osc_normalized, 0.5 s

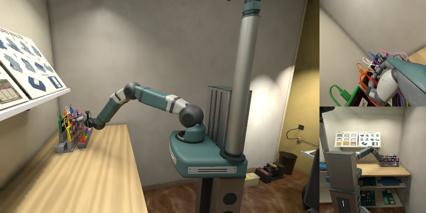R 799 -377 179, 99 13 -5, 13 -99 2, 0, tips 18 36 106, 18 58 108, 6 45 63. Base. Camera 251 696 501, -6 -98 -20, -100 6 3

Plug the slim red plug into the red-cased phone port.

[-0.008, 0.003, -0.015, 0.000, 0.000, 0.000, 1.00, 0.002, 0.013, -0.006, 0.004, -0.006, -0.007, 0.000, 0.000, 0.000, 0.000, 0.000, 0.000]
